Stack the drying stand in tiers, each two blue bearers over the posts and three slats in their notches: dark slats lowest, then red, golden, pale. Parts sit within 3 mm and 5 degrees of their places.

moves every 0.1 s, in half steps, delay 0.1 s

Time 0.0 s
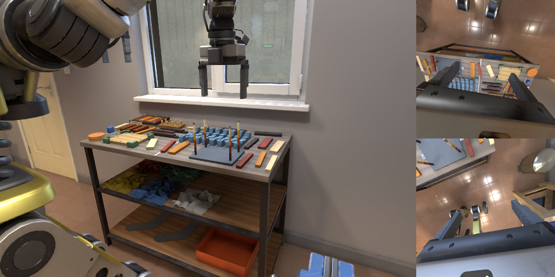C519 R509528415500600500583500445110e510448347 L421503469500600500417500556110e352464483

hold
B500500495
B500500483
B500500466
R501500498 L503500499 B500500451
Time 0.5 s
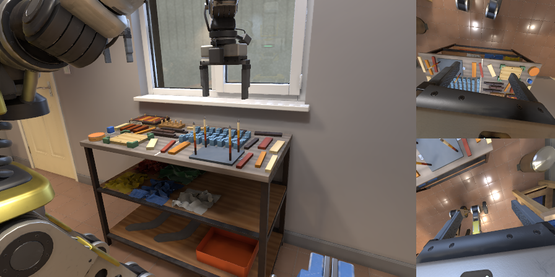C519 R510528411500600500581500442110e510448345 L424503468500600500419500558110e354464484

R501500496 B500500440
B500500434
B500500432
B500500437
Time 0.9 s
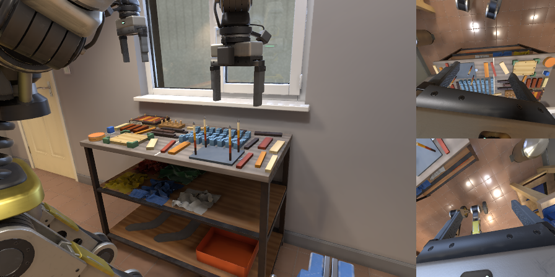C519 R515528392500600500571500430110e503448325 L439504462500600500429500570110e374464489

B500500446
B500500459
B500500474
R499500502 B502500489
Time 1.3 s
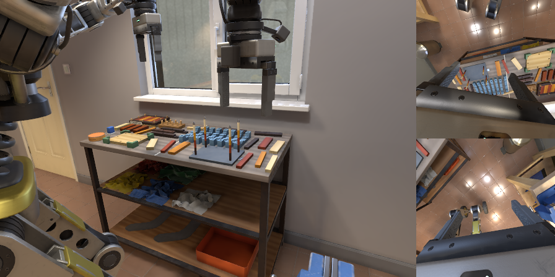C519 R517528371500600500558500419110e494448308 L454503452500600500442500582110e393464491

R500500504 L497500501 B509500491
B522500480
R502502501 L504502501 B536499465
B547498453
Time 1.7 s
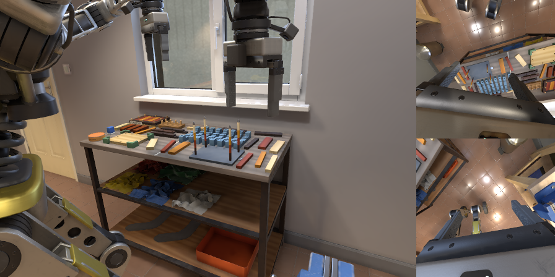C519 R520527369500600500555500417110e495448306 L459503453501600500445500584110e402464493

R503502497 L504502500 B555497444
B560497439
L503500499 B562496438
B561496440
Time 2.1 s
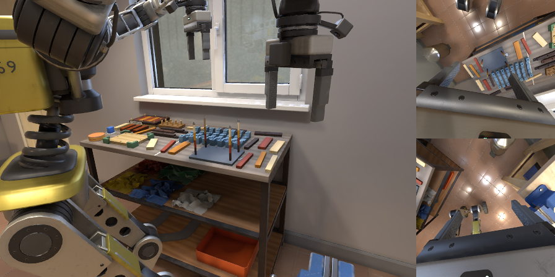C519 R540528359500600500539500408110e502448302 L496504452500600500461500592110e441464502

B555497445
B546498453
B535499464
R497498501 L496498500 B522499477
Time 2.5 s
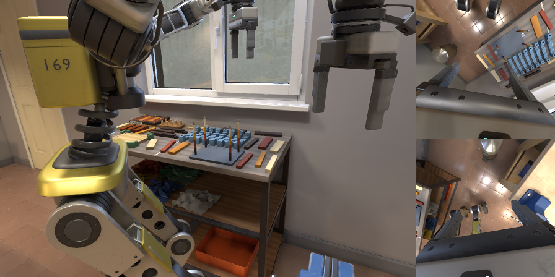C519 R556528348500600500524500403110e510448297 L528504447500600500476500597110e483464504

B509500491
R497498503 L495498502
hold
hold
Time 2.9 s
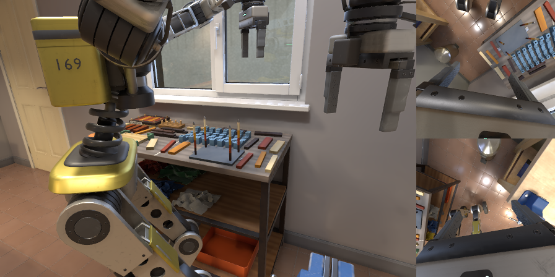C519 R558527346500600500522500402110e512448296 L532503446500600500479500598110e493464504

hold
hold
hold
R500504500 L500504500
R500518500e500518500 L500518500e500518500
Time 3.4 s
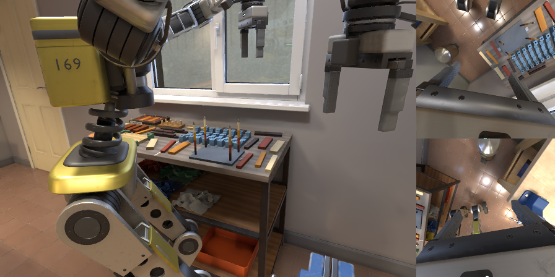C519 R558528346500600500522500402110e512448296 L532503446500600500479500598110e492464504

R500534500e500536500 L500534500e500536500
R500548500e500546500 L500548500e500546500
R500552500e502546501 L500552500e499548502
R500552500e502546501 L500552500e499548502
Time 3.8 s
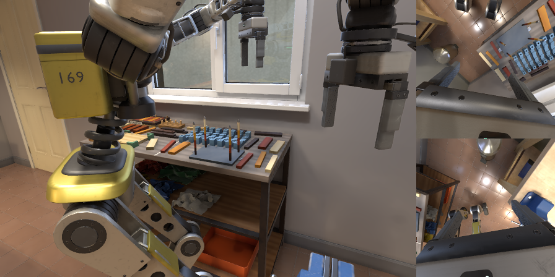C519 R558536346500600500522500402110e513454296 L532512446500600500479500598110e493470504

R500546500e500544500 L500546500e500546500
R500536500e498542499 L500536500e501540498
R500520500e496530499 L500518500e499526497
hold
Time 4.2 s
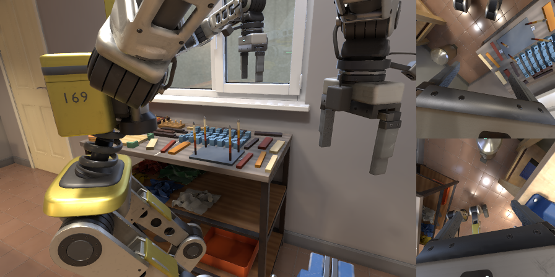C519 R558545346500600500522500402110e513464296 L532520446500600500479500598110e493480504

R500498500
hold
hold
L499504502500500500460
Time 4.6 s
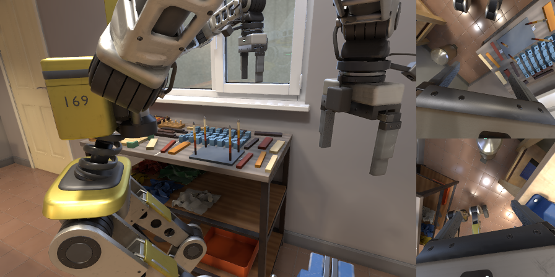C519 R558545346500600500522500402110e512466296 L532521446500600500479500598110e493481504

L501510509500496500460
L501518520499492502460
L500534539499486504460
L500550556498480506471
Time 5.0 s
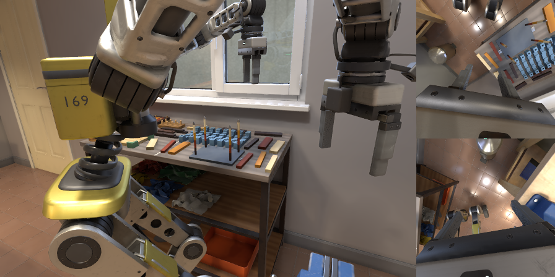C519 R558545346500600500522500402110e512466296 L532524449499600500475500597043e492483505

L501562569497474507500
L502570578496470509500
L502572582496468509500
L500574582496468509500
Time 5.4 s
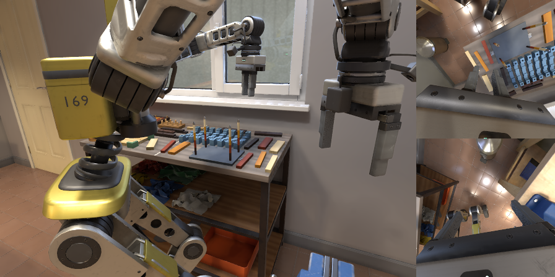C519 R558545346500600500522500402110e512466296 L532537464494600496456500590029e484491513

L500574582497468507500
L502574582495470507500e461526521
L503572581495470507500
L503572581495468507500
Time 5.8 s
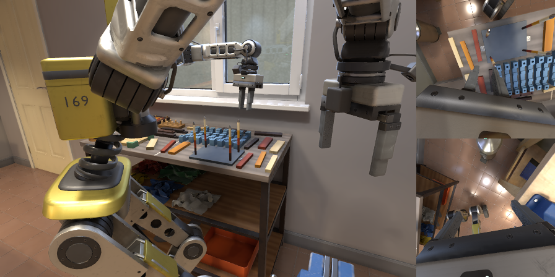C519 R558545346500600500522500402110e512466296 L533553482489599491436500577029e475499519

L503574581495468507500
L503574581493468506500
L502572578494470504500
L501572574494472504500
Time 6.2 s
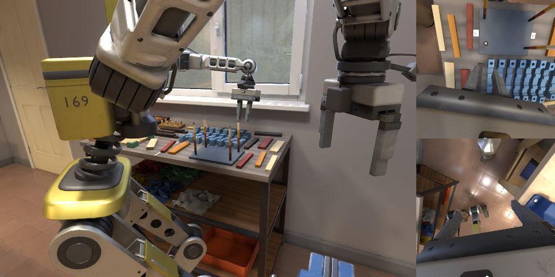C519 R558545346500600500522500402110e512466296 L533569499487598483420500560029e470505522

L503572559495478502500
L502568544497484503500
L502552527497490501500
L502538512500494500500
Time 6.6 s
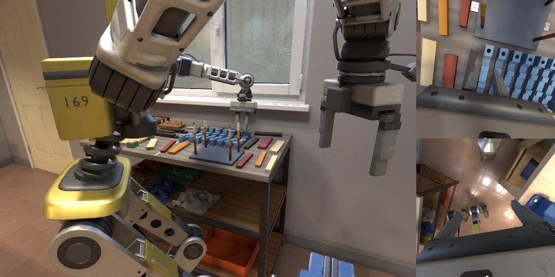C519 R558545346500600500522500402110e512466296 L533583510487597478412500548029e470511521

L501522503
hold
hold
L501500498
hold
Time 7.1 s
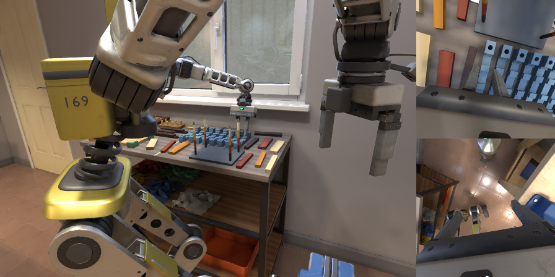C519 R558545346500600500522500402110e512466296 L533588512488597477411500545029e471513521

hold
hold
hold
L498500499
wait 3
L499512502
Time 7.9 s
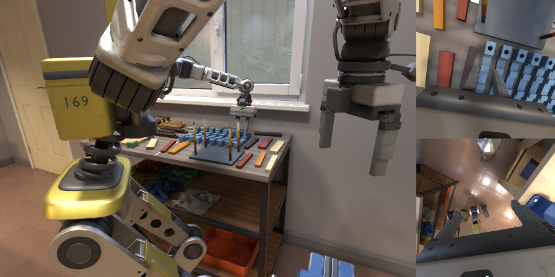C519 R558545346500600500522500402110e512466296 L533588511488597477411500545029e471513521

L499524502
L500536500
L500540500
L499532502e509506495
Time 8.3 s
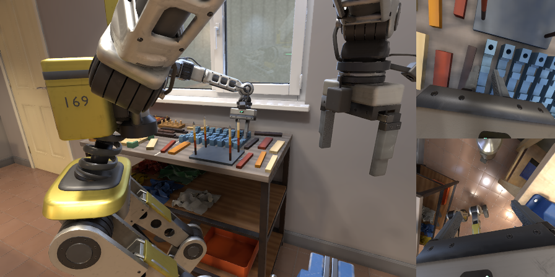C519 R558545346500600500522500402110e512466296 L533593512488597477411500545029e472514520

L500520500
L500508500
hold
hold
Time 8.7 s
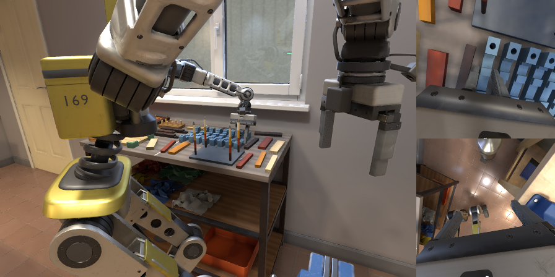C519 R558545346500600500522500402110e512465296 L533598512488597477411500545029e474516520

L500500500500500500471
hold
hold
hold
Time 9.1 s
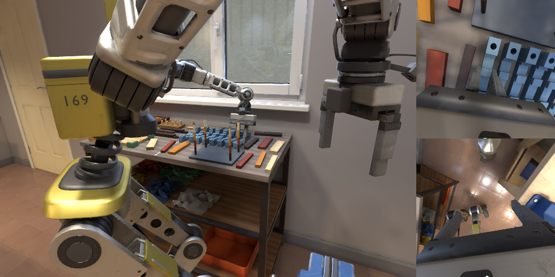C519 R558545346500600500522500402110e512465296 L533598512488597477411500545021e474516520

L500498500
L500490500
L500476500
L497458497500504500500
L492444493498510499500
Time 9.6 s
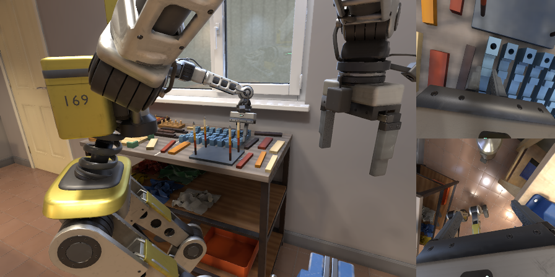C519 R558545346500600500522500402110e512465296 L533594512488597477411500546021e473515520

L486438486498518499500
L479440481500524500500
L473446475502530501500
L469452470500534500500
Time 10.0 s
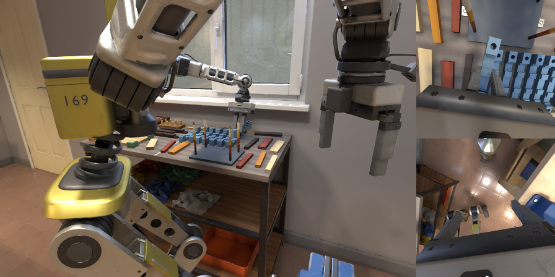C519 R558545346500600500522500402110e512465296 L529582508485597479419500558021e468510522

L467456470499536502500
L468458472499536502500
L469458470500536500500
L467456470500536500500
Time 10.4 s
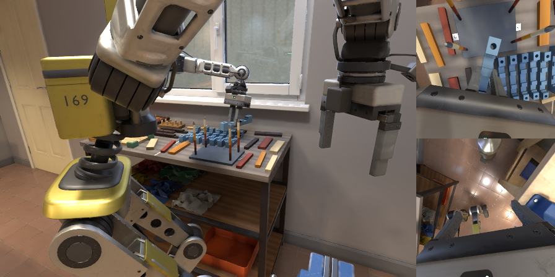C519 R558545346500600500522500402110e512465296 L522572502480597484437500578021e464507523

L469456470499536502500
L469456470499536502500
L469456470500536500500
L468458472500536500500
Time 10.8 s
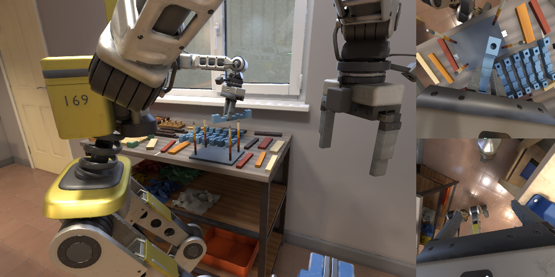C519 R558545346500600500522500402110e512465296 L515563495476597490460500592021e461505524

L469462470499536502500e491482501
L469470470499536502500
L471478471500538500500
L469488470498538499500
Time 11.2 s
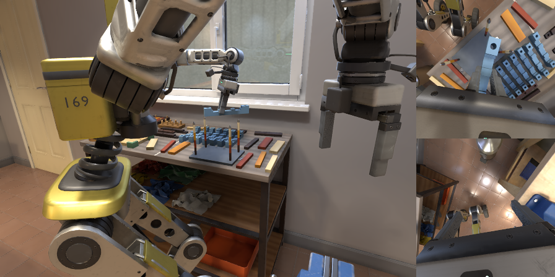C519 R558545346500600500522500402110e512466296 L509555489475597497487499599021e459502524

L469494470497536501500
L471498471499534502500
L471500471500536500500
L471500471500536500500
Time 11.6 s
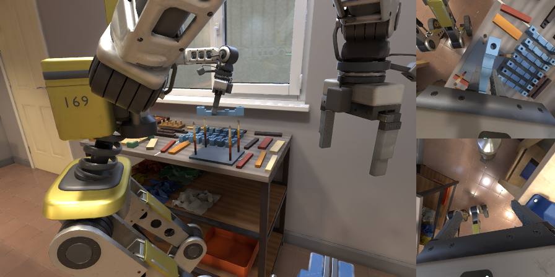C519 R558545346500600500522500402110e512466296 L502554483474597504514500599021e459502524

L470500473500534500500
L473502475500532500500
L480508479500526500500
L485512483500520500500
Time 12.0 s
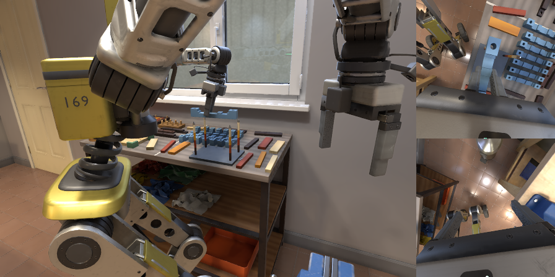C519 R558545346500600500522500402110e512466296 L496555477476597510539500592021e460502524

L491512490
L495512496500504500500
L500508500
L500504500
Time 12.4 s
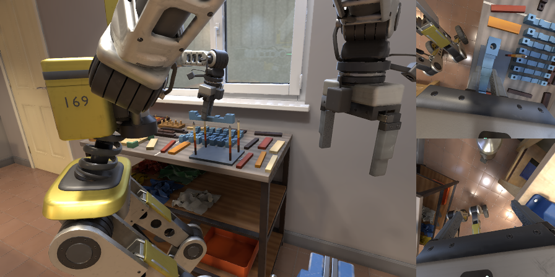C519 R558545346500600500522500402110e512466296 L494558475477597512545500589021e461503524

hold
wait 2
L500504500
L499508502
L499518502
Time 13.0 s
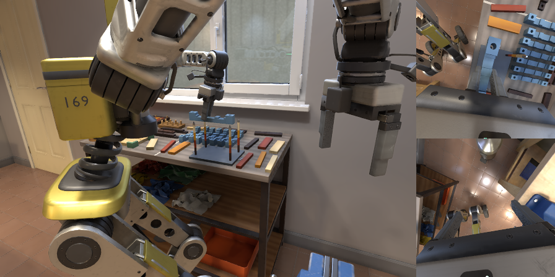C519 R558545346500600500522500402110e512466296 L494558475477597512545500589021e461503524

L499528502
L500544500
L500558500
L498568499e507516498
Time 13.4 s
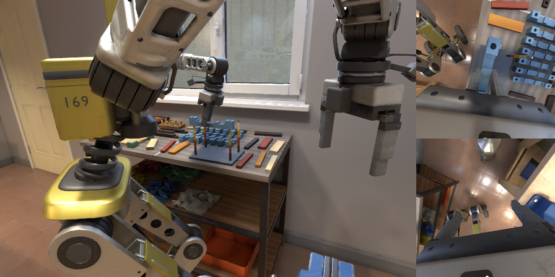C519 R558545346500600500522500402110e512466296 L494564476477597512545500589021e461505524

L500574500e510518497
L500576500e512522496
L500576500e515522495
L500570500e512522496
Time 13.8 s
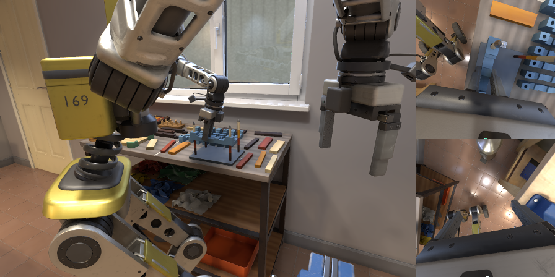C519 R558545346500600500522500402110e512466296 L494580476477597512545500589021e463509524

L500562500
L500544500
L500524500
L501510498
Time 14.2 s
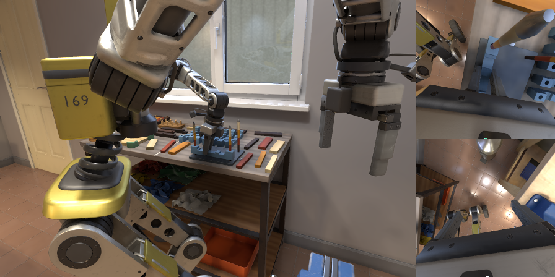C519 R558545346500600500522500402110e512466296 L494594476477597512545500589021e466514522

hold
hold
hold
L497500501499500502513
hold
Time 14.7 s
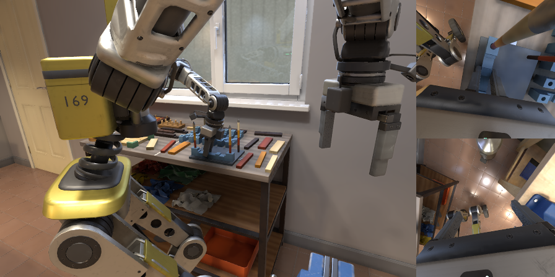C519 R558545346500600500522500402110e512466296 L494595475477597512545500589021e466515522

hold
hold
L501496498
L502486501
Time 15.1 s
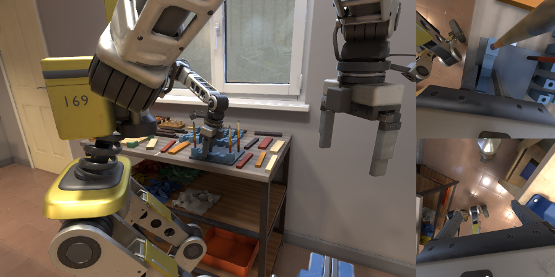C519 R558545346500600500522500402110e512466296 L494595476477597511545500589034e466515522

L502470501
L501454503500498500500
L506444507500492500500
L510442513499484497500
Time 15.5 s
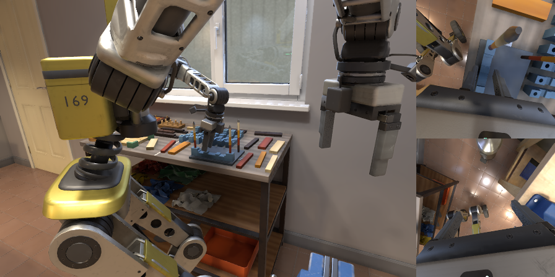C519 R558545346500600500522500402110e512466296 L494587476477597511544500590034e465512523

L514452518499476497495
L516464524499470497500
L521472528499466497500
L522476530501464498500
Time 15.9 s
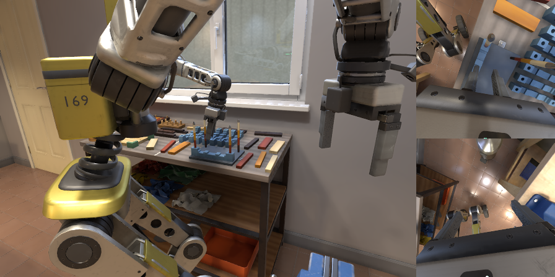C519 R558545346500600500522500402110e512466296 L498578480477597506526500596029e459509524

L522482530501464498500
L523490528499464497500
L525494529499462497500
L524498531501462498500
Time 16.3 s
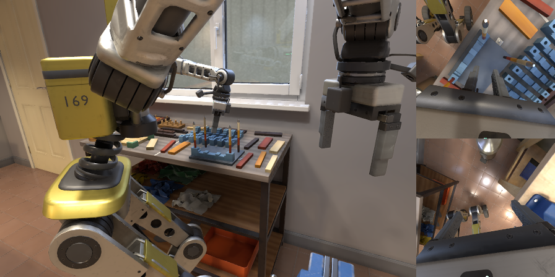C519 R558545346500600500522500402110e512466296 L503574487478598499499501600029e455508525

L524500531501464498500
L522500530501464496500
L522500530501464496500
L524500531501464496500
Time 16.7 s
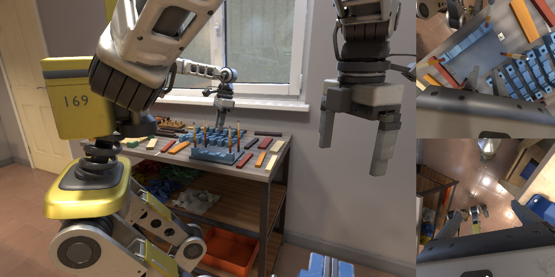C519 R558545346500600500522500402110e512466296 L507574493480598494475500597029e453508525

L524500531501464498500
L522502530501464498500
L525504529503464497500
L524508531503464497500e506494500
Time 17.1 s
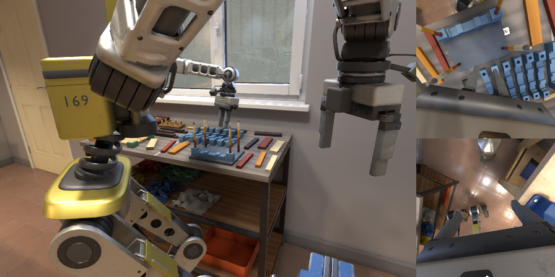C519 R558545346500600500522500402110e512466296 L513574500484598490447500585029e453508525

L524514531503464499500
L524520531503464497500
L522528530503464497500
L524532531501464496500
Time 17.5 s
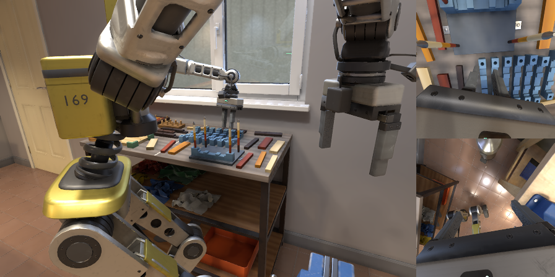C519 R558545346500600500522500402110e512465296 L517577506488599488428500570029e455507525

L521534528501468498500
L518534524503474499500
L512532518503480499500
L507526509503488499500
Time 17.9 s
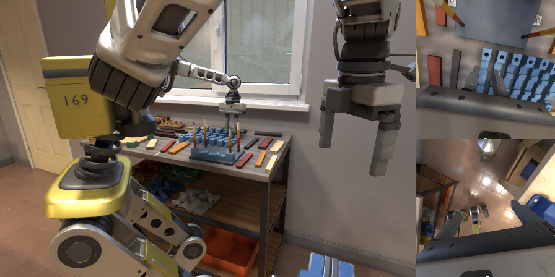C519 R558545346500600500522500402110e512465296 L522585513493599487413500549029e457509525

L503518503
L502510501
L500504500500500500500
hold
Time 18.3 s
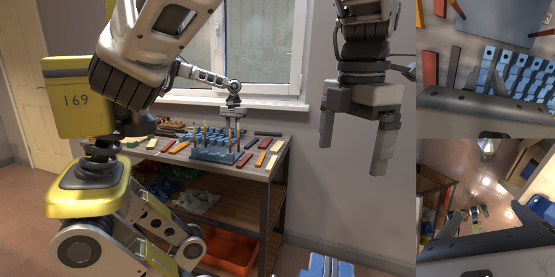C519 R558545346500600500522500402110e512465296 L523588513494599488411500546029e458510524

hold
L500512500
L500524500
L500536500
L503540499
